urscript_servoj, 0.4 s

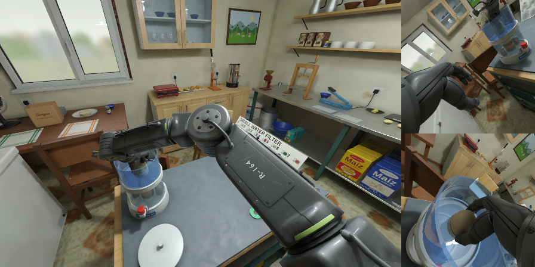R joints 105 0 -119 66 78 -77 105, 631 -9 236, 0 -1 -100, 81 -58 1, 53, tips 13 6 104, 20 72 105, 6 72 105, -8 35 48, -18 35 43. L joints 108 99 -114 124 83 -32 2, 460 349 261, 28 -12 -95, -87 39 -31, 40, tips 12 -13 104, 20 -66 105, 5 -65 105, -9 -33 56, -18 -32 50. Torso joints 796. Base. Head -26 32. Camera 134 -37 668, 76 -37 -53, -44 -90 0
servoj([1.8246, 0.0024, -2.0838, 1.1586, 1.3607, -1.3378, 1.8267]) # right
rq_move(87) # right
set_thumb([0.013, 0.006, 0.104]) # right
set_index([0.020, 0.072, 0.105]) # right
set_middle([0.006, 0.072, 0.105]) # right
set_ring([-0.008, 0.035, 0.048]) # right
set_little([-0.018, 0.035, 0.043]) # right
servoj([1.8926, 1.7258, -1.9832, 2.1582, 1.4412, -0.5584, 0.0367]) # left
rq_move(129) # left
set_thumb([0.012, -0.013, 0.104]) # left
set_index([0.020, -0.066, 0.105]) # left
set_middle([0.005, -0.065, 0.105]) # left
set_ring([-0.009, -0.033, 0.056]) # left
set_little([-0.018, -0.032, 0.050]) # left
set_torso([0.796])
set_base([0.000, 0.000, 0.0000])
set_head([-0.4521, 0.5592])

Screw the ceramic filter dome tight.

servoj([1.8185, 0.2722, -2.0158, 1.4000, 1.2779, -0.8747, 1.1261]) # right
rq_move(61) # right
set_thumb([0.012, 0.002, 0.104]) # right
set_index([0.020, 0.075, 0.105]) # right
set_middle([0.006, 0.076, 0.105]) # right
set_ring([-0.008, 0.034, 0.052]) # right
set_little([-0.018, 0.034, 0.045]) # right
servoj([1.8930, 1.7258, -1.9825, 2.1582, 1.4419, -0.5596, 0.0367]) # left
rq_move(128) # left
set_thumb([0.013, -0.013, 0.104]) # left
set_middle([0.005, -0.066, 0.105]) # left
set_ring([-0.009, -0.033, 0.055]) # left
set_base([0.000, 0.000, 0.0004])
set_head([-0.4506, 0.5594])
